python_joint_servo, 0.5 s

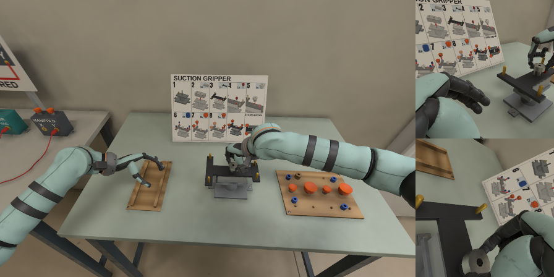R joints 66 44 -70 98 70 -63 54, 509 -55 128, -1 -1 -100, 80 61 -1, 13, tips 12 21 104, 13 57 105, 6 37 57. L joints 17 47 -14 103 110 -68 33, 439 188 151, -26 -72 -65, -94 34 0, 55, tips 12 -6 105, 18 -73 106, 3 -73 106. Torso joints 341. Base. Camera 99 6 627, 73 4 -68, 6 -100 0
right.servo_j([1.159, 0.760, -1.228, 1.710, 1.228, -1.097, 0.947])
right.gripper.move(0.013)
right.move_thumb(0.012, 0.021, 0.104)
right.move_index(0.013, 0.057, 0.105)
right.move_middle(0.006, 0.037, 0.057)
left.servo_j([0.303, 0.827, -0.250, 1.791, 1.927, -1.182, 0.571])
left.gripper.move(0.055)
left.move_thumb(0.012, -0.006, 0.105)
left.move_index(0.018, -0.073, 0.106)
left.move_middle(0.003, -0.073, 0.106)
torso.move(0.341)
base.move(0.000, 0.000, 0.000)

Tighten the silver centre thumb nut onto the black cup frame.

right.servo_j([1.215, 0.495, -1.246, 1.628, 1.315, -2.056, 2.471])
right.gripper.move(0.012)
right.move_thumb(0.013, 0.022, 0.105)
right.move_index(0.013, 0.055, 0.105)
left.servo_j([0.303, 0.827, -0.250, 1.792, 1.926, -1.182, 0.571])
left.move_thumb(0.012, -0.005, 0.105)
